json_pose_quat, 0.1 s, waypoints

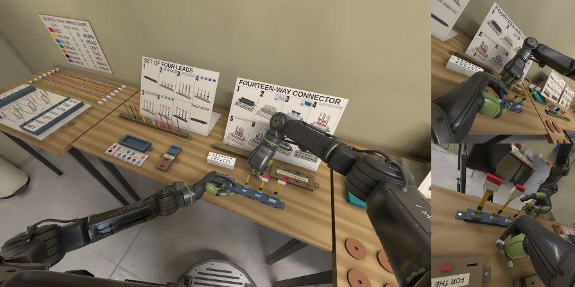R 470 -127 831, -5 -7 -100, -74 67 -1, 0, tips 15 38 124, 16 56 125, 7 44 66, -10 41 58, -21 40 52. L 379 -22 881, -11 -97 -21, -99 11 0, 14, tips 15 -32 124, 24 -62 125, 6 -62 125, -10 -41 66, -21 -39 60. Base. Head 6 49. Camera 101 9 1427, 65 7 -75, 10 -99 0
{"right": {"position": [0.470, -0.127, 0.831], "rotation": [0.037, 0.404, -0.914, 0.019], "gripper": 0.000, "thumb": [0.015, 0.038, 0.124], "index": [0.016, 0.056, 0.125], "middle": [0.007, 0.044, 0.066], "ring": [-0.010, 0.041, 0.058], "little": [-0.021, 0.040, 0.052]}, "left": {"position": [0.379, -0.022, 0.881], "rotation": [0.468, 0.520, -0.580, 0.418], "gripper": 0.014, "thumb": [0.015, -0.032, 0.124], "index": [0.024, -0.062, 0.125], "middle": [0.006, -0.062, 0.125], "ring": [-0.010, -0.041, 0.066], "little": [-0.021, -0.039, 0.060]}, "base": [0.000, 0.000, 0.000], "head": [0.104, 0.850]}

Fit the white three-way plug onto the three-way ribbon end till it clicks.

{"right": {"position": [0.470, -0.124, 0.851], "rotation": [0.042, 0.263, -0.964, 0.009], "thumb": [0.016, 0.044, 0.122], "index": [0.017, 0.050, 0.123], "middle": [0.007, 0.044, 0.065], "ring": [-0.010, 0.041, 0.057], "little": [-0.021, 0.041, 0.053]}, "left": {"rotation": [0.468, 0.520, -0.579, 0.418], "thumb": [0.015, -0.033, 0.124], "little": [-0.021, -0.039, 0.059]}, "base": [0.000, -0.001, 0.000]}
